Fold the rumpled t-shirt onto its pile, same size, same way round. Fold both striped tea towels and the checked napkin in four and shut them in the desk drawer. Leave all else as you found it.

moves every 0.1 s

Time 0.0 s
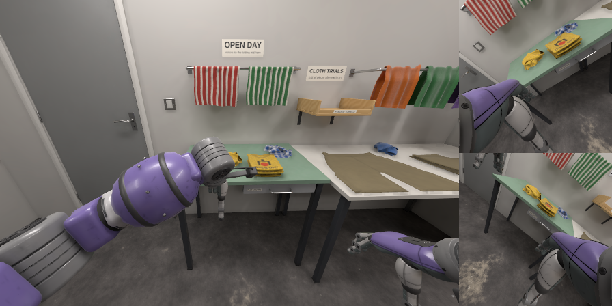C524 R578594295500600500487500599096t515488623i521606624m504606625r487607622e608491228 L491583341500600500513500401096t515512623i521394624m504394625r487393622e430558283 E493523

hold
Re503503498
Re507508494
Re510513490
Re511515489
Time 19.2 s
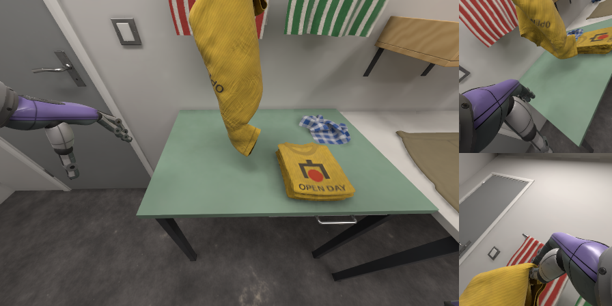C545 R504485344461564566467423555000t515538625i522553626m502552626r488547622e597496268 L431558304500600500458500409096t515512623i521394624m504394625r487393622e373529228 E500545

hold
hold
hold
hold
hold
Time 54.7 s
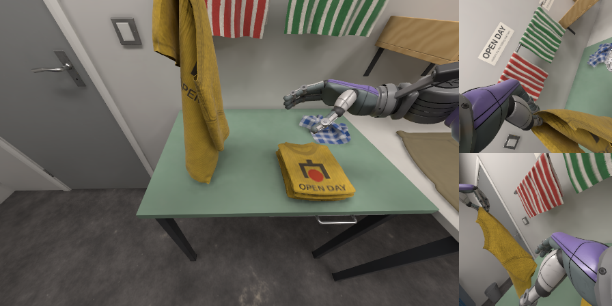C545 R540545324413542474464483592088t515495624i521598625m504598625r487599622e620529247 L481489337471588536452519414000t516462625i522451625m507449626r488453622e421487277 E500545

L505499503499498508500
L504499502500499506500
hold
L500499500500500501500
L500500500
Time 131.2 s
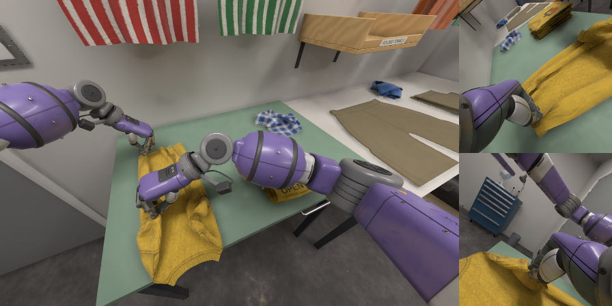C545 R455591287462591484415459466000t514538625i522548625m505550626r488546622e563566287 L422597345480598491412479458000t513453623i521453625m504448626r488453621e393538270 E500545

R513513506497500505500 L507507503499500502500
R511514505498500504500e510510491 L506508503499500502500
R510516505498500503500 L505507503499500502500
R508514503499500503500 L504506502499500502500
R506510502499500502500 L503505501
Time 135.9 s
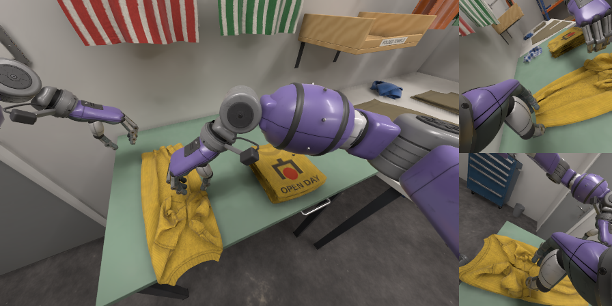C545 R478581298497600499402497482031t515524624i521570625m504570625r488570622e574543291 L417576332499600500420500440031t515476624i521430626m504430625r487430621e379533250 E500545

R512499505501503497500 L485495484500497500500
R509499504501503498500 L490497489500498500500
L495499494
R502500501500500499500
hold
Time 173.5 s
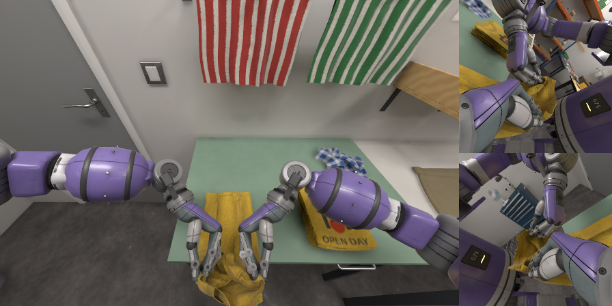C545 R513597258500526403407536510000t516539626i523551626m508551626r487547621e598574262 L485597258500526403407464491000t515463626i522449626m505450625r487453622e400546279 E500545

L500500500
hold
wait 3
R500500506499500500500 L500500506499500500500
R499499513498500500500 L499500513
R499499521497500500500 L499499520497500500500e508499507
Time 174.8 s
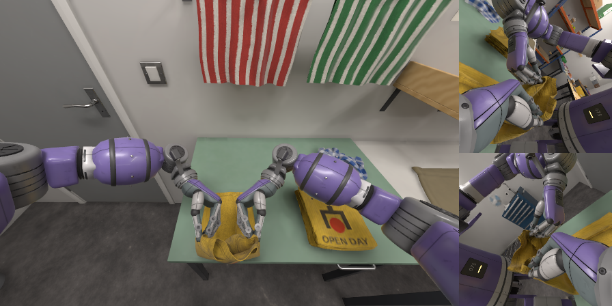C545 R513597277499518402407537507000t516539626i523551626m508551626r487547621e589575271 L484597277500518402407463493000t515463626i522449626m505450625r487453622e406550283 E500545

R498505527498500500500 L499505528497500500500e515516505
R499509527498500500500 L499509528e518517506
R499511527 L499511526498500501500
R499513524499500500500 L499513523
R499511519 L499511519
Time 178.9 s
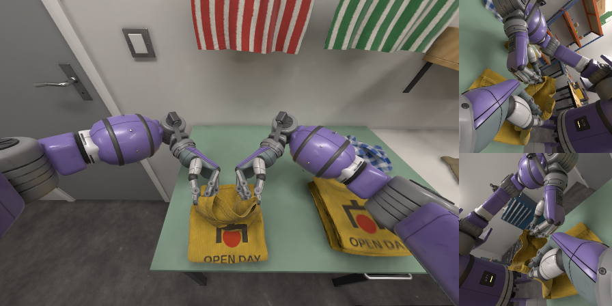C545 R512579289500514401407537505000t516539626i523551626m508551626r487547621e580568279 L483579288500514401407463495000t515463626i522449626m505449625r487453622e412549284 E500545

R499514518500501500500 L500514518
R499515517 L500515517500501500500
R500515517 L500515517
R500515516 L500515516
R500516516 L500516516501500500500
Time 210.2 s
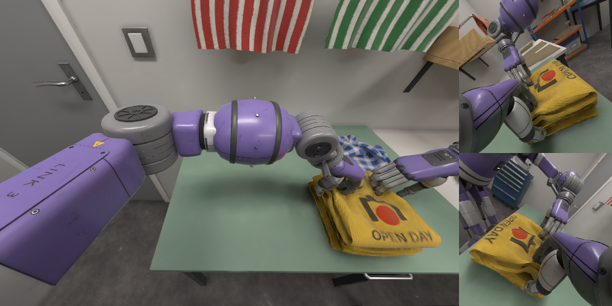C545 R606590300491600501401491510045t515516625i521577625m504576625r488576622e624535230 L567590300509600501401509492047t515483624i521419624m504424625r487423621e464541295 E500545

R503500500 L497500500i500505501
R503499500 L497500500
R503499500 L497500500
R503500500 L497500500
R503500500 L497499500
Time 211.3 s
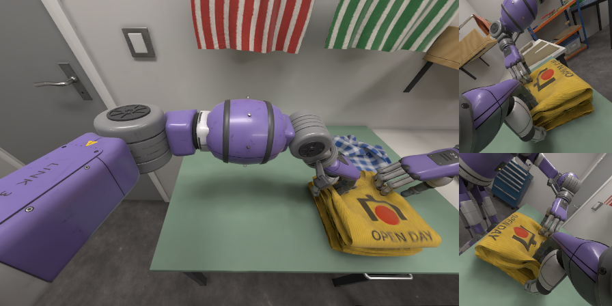C545 R608590300492600501401491510044t515517625i521576625m504576625r488577622e624535230 L564590300509600501401509492044t515483625i521424625m504424625r487423621e461541296 E500545

R505499500 L494499500
R511496500 L488496500
R515489499 L485489500
R517482498 L484483498
R516478498 L484478498
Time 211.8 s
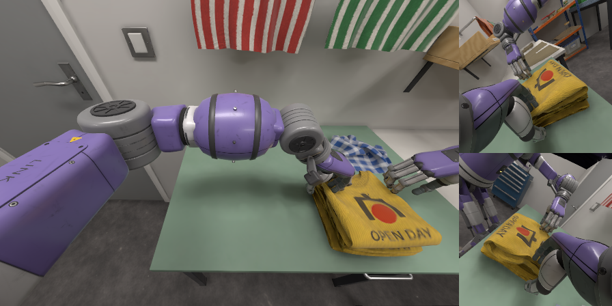C545 R614585299491600501401491510044t515517625i521576625m504576625r488577622e624535231 L558585300509600501401509492044t515483625i521424625m504424625r487423621e455539296 E500545

R513477499500502499500 L485476498500498501500
R510478501499506498500 L484477499499495501500e486482501
R510479503499510498500 L482479500499493502500e484480501
R509481505499511498500 L480480502499492502500
R508484506499511498500 L479482502499491503500
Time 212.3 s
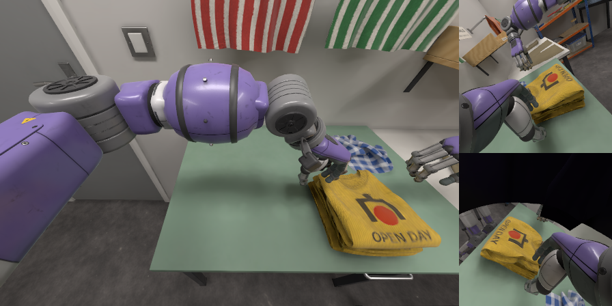C545 R620575300494600501402494520044t515517625i521576625m504576625r488577622e625533230 L550575299507600501402507484044t515483625i521424625m504424625r487423621e447530297 E500545

R508484509500511498500 L478481503500491502500
R507486510500510498500 L478484504500492502500
R505487512499510498500 L476485506499492502500
R504488513499510498500 L476487507499492503500
R504491514500510498500 L476488507499492502500
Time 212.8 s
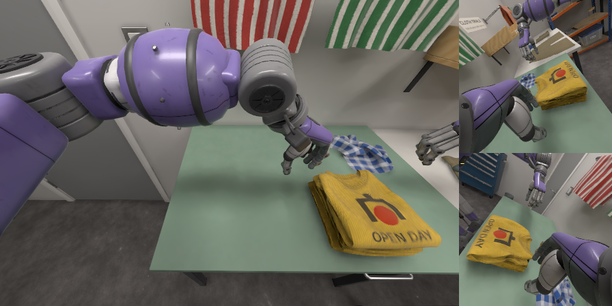C545 R624566306498600500408498540044t515517625i521576625m504576625r488577622e624533233 L537565302503600501406503467044t515483625i521424625m504424625r487423621e437523296 E500545

R503492515500509498500e498500508 L476489506499493502500
R501495513500507498500e498500507 L480493505499495502500
R500497510500505499500e499500507 L485495505500496502500
R501499505500503499500 L492499503
L498499501500499500500
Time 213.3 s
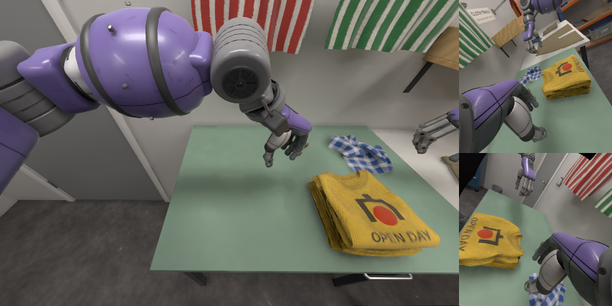C545 R625564311500600500414500551044t515517625i521576625m504576625r488577622e623534236 L527562304500600500409500459044t515483625i521424625m504424625r487423621e430521294 E500545

R500500500500500500500
L500500500
R498500501t500498500i500502500m500502500r500502500 L499500501t500503500i500497500m500497500r500497500
R491497503502502501500t500492500i500508500m500508500r500508500 L494497503502498499500t500509500i500491500m500491500r500491500
R482494505504505503500t500488500i500512500m500512500r500512500 L487494507504495497500t500512500i500488500m500488500r500488500
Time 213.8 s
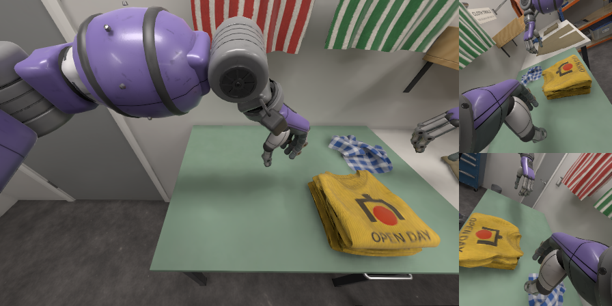C545 R623564312500600501414499552049t515515625i521579625m504579625r488579622e623534236 L526562305501600501410501457050t515486625i521420625m504420625r487420621e429521293 E500545

R471490508507508505500 L479491511507491495500
R463488511509510506500 L473489514509489493500
R458486512510511507500 L470487516510488492500
R457486512511511508500 L471488516509488493500e469499484
R457487513511511508500 L472488516509488493500
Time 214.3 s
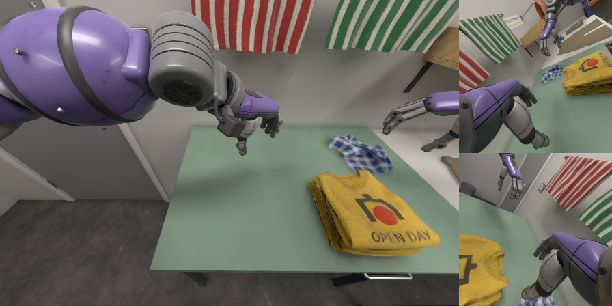C545 R604558318491598517426482564068t515505625i521588625m504588625r488589622e625528225 L513556313511598517421519442069t515495625i521411625m504411625r487411621e413522287 E500545

R458487513511511508500 L471488516510488493500
R457487513510511507500 L470489516510488493500
R457486513510511507500 L470488516509487492500
R458486513511511507500 L472488516509488492500
R457487513511511507500 L471488517510488493500
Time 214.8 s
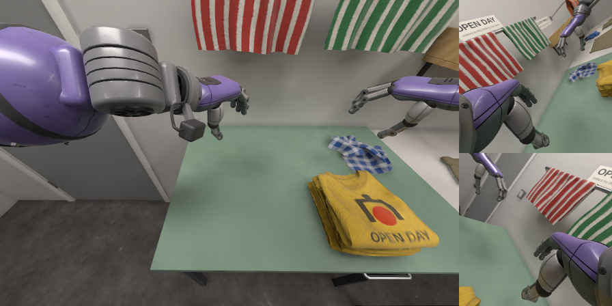C545 R581551326485591538443461572068t515505625i521588625m504588625r488589622e625525222 L498549323519591538439541432069t515495625i521411625m504411625r487411621e399526278 E500545

R457487512510511507500 L472488516510488493500
R456487513510511508500 L471489516510487493500e484506484
R457487513510511508500 L472489516509488493500
R456487514511511507500e495527534 L472488517509488493500
R456486514511511507500 L472489517510488492500
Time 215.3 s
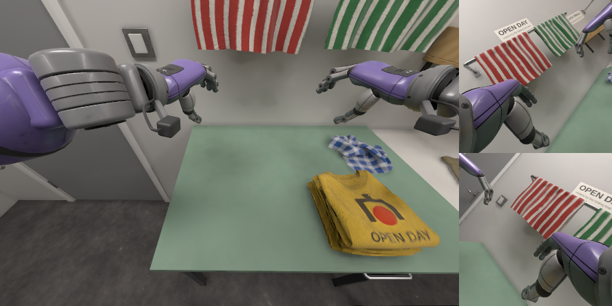C545 R558544333483581556464442573068t515505625i521588625m504588625r488589622e624535234 L483542332519580557462559429069t515495625i521411625m504411625r487411621e391530269 E500545

R457486514511511507500 L472489516510488492500
R457486514511512508500 L471489516510487493500
R460487513511512507500 L473489516509488493500
R467489511509509505500 L478492513508490494500
R475492508506506504500 L484494510506493496500
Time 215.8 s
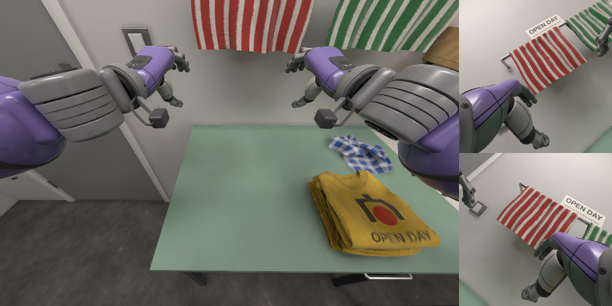C545 R536536341486567573486426565068t515505625i521588625m504588625r488589622e610553260 L469536341515567573485575435069t515495625i521411625m504411625r487411621e387535264 E500545

R488496504503504502500 L492496505503497498500
R496499501
hold
hold
hold
B500498500
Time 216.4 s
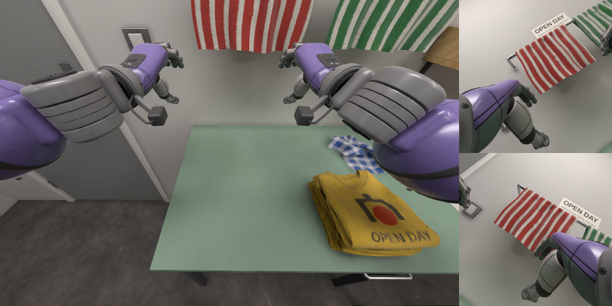C545 R533535342488565575489424564068t515505625i521588625m504588625r488589622e605556264 L466535342514564575488577437069t515495625i521411625m504411625r487411621e386535263 E500545

B500496500
B500492500
B501489500
B501485500
B501482500
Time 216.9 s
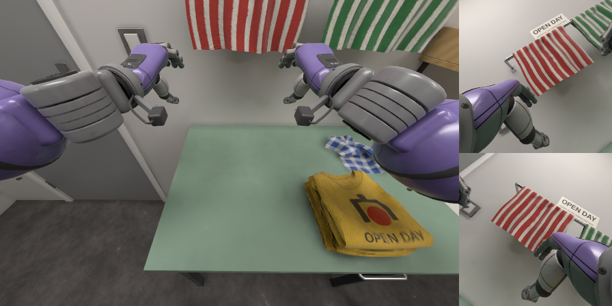C545 R533535342488565575489424564068t515505625i521588625m504588625r488589622e606556264 L467535342515564575488577437069t515495625i521411625m504411625r487411621e387535263 E500545

B501480500
B501477500
B502474500
B502471500
B502469499
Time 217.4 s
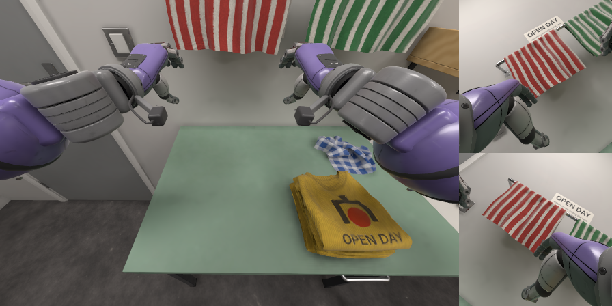C545 R533535342488565575489424564068t515505625i521588625m504588625r488589622e607556264 L467535342515564575488577437069t515495625i521411625m504411625r487411621e388535263 E500545

B502468499
B502466500
B502464500
B502463500
B502461500
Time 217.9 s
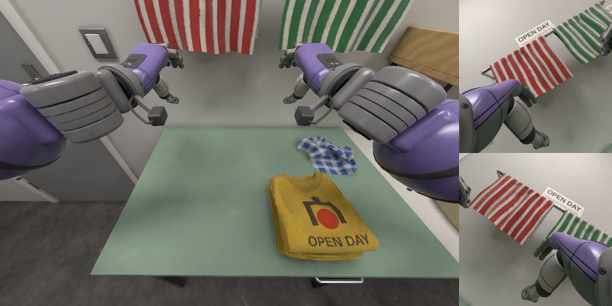C545 R533535342488565575489424564068t515505625i521588625m504588625r488589622e607556264 L467535342514564575488577437069t515495625i521411625m504411625r487411621e388535263 E500545

B502460500
B502460500
B502460500
B502460500
B503460500
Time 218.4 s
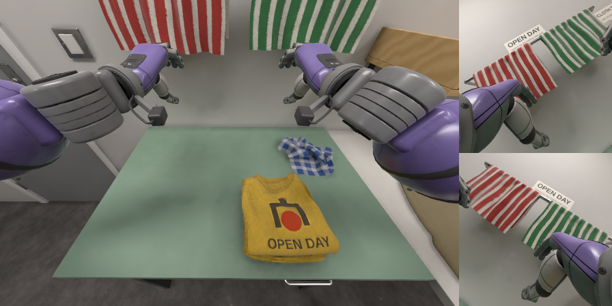C545 R533535342488565575489424564068t515505625i521588625m504588625r488589622e606556264 L467535342515564575488577437069t515495625i521411625m504411625r487411621e387535263 E500545

B503461500
B502461500
B502461500
B502463500
B502464500
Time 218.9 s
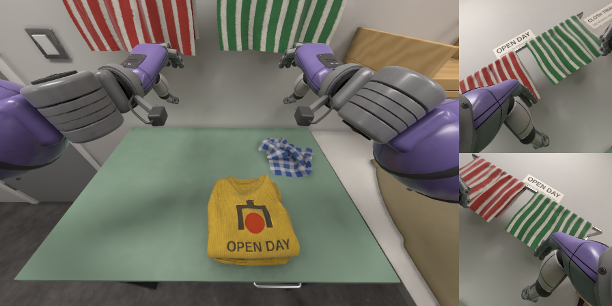C545 R533535342488565575489424564068t515505625i521588625m504588625r488589622e605556264 L467535342514564575488577437069t515495625i521411625m504411625r487411621e386535263 E500545

B502467500
B502469500
B502472500
B501474500
B501476499
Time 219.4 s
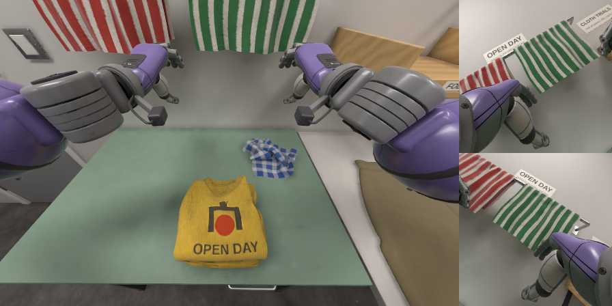C545 R533535342488565575489424564068t515505625i521588625m504588625r488589622e605556264 L467535342514564575488577437069t515495625i521411625m504411625r487411621e386535263 E500545

B501479499
B501482500
B501484501
B501488500
B501491500
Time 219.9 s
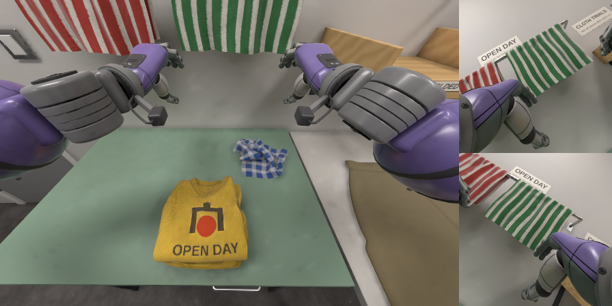C545 R533535342488565575489424564068t515505625i521588625m504588625r488589622e606556264 L467535342514564575488577437069t515495625i521411625m504411625r487411621e387535263 E500545

B500495500
hold
hold
hold
hold
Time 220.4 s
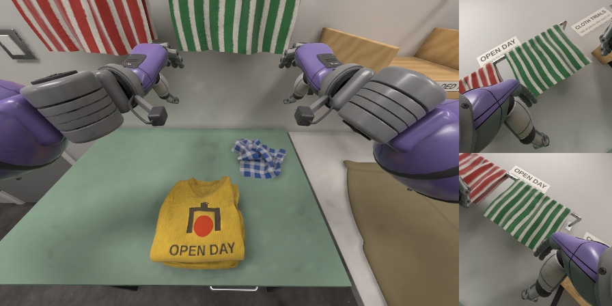C545 R533535342488565575489424564068t515505625i521588625m504588625r488589622e605556264 L467535342514564575488577437069t515495625i521411625m504411625r487411621e386535263 E500545

hold
hold
hold
R501499502503501500500 L501499502503499500500
R501498504506501501500 L502498504506498499500
R502498507510502501500 L503497506510498499500
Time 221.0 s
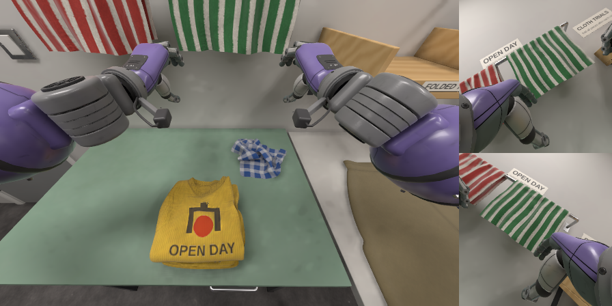C545 R533534343488560579490420559069t515505625i521588625m504588625r488589622e605557264 L467534343514560579490580441069t515495625i521411625m504411625r487411621e387536264 E500545

R502497509513503501500 L503496508513497499500
R502497510515504501500 L503496509515496499500
R502497510515504501500 L503497510515496499500
R502498510515503501500 L503497510515496499500
R502498511515503501500 L503497510514496498500e509514508
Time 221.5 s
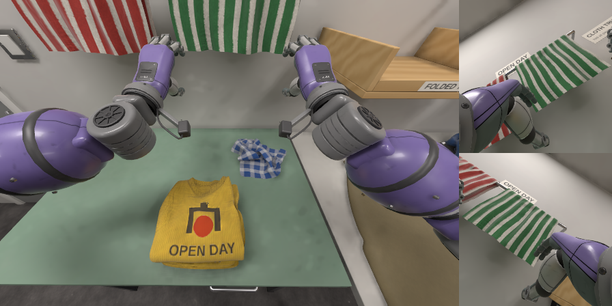C545 R535532349492537593495407536069t515505625i521588625m504589625r488589622e601567262 L468531349509537593495593464069t515495625i521411625m504411625r487411621e391545268 E500545

R501498511515503502500e488518498 L502497510514496498500e510512508
R501498511514503502500 L502497510515496499500e511513508
R501498511514504501500 L502497510515497499500
R501498511515504501500 L502497510514497499500
R500498511515503501500 L501497511515496499500
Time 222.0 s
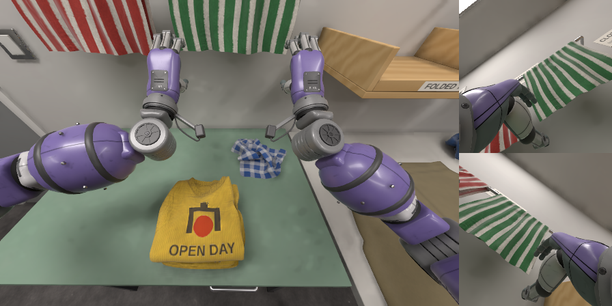C545 R535530355498511599499401511069t515505625i521588625m504589625r488589622e593577262 L469528354503511599499599489069t515495625i521411625m504411625r487411621e397552272 E500545

R501499511515503501500 L501498511515496499500
R501499512515502501500 L501498511515498499500
R500499512515501500500e486506506 L501498511514499499500e512505508
R500499512515501500500 L500498512515500500500
R500499512516500500500 L500498513516500500500
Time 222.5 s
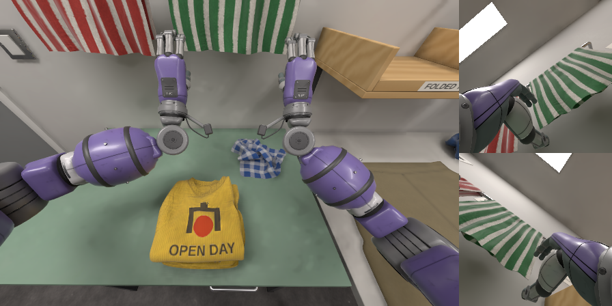C545 R536528361501484599500401484069t515505625i521588625m504589625r488589622e585582264 L469526360500483599500599517069t515495625i521411625m504411625r487411621e404556276 E500545

R500499513515500500500 L500499513515500500500
R500498512514500500500 L500498512514500500500
R499499510512500500500 L500498510512500500500
R499499507509500500500 L500499507508500500500
R500500504505500500500 L500500504504500500500
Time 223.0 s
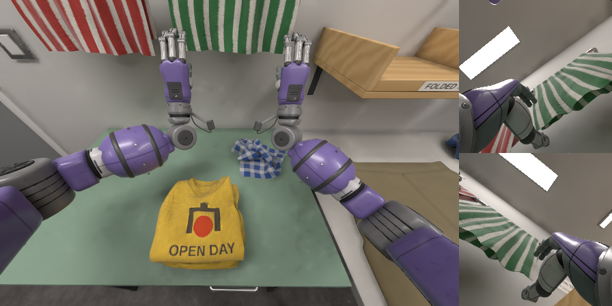C545 R535527366500463593500407463069t515505625i521588625m504589625r488589622e579579271 L469525365500463593500593537069t515495625i521411625m504411625r487411621e412558281 E500545

L500500501
R500500500
hold
L500500501500500500500
R500500501502500500500 L500500502502500500500
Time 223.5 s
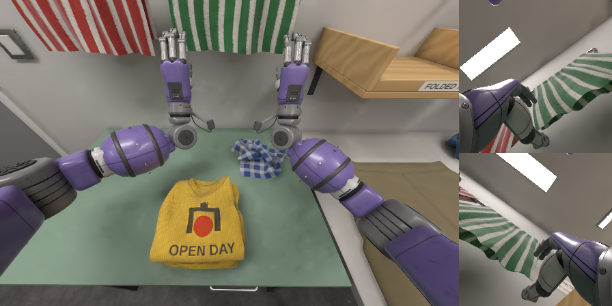C545 R536527366500463593500407463069t515505625i521588625m504589625r488589622e579578272 L469525366500463593500593537069t515495625i521411625m504411625r487411621e413558281 E500545

R500499503504500500500 L500499504504500500500
R501498507506500500500 L500499506506500500500
R501498509507500500500 L499498508507500500500
R500498509508500500500 L500498509508500500500
R500497509508500500500 L500498509508500500500
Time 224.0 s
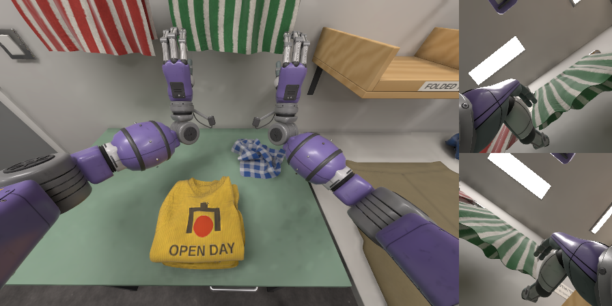C545 R536525370500451587500413451069t515505625i521588625m504589625r488589622e575575276 L469524369500451587500587549069t515495625i521411625m504411625r487411621e418558284 E500545

R500497509508500500500 L500498509508500500500
R500498509507500500500 L500498509508500500500
R500498507506500500500 L500498507507500500500
R500499505505500500500 L500499504504500500500
L500499502502500500500
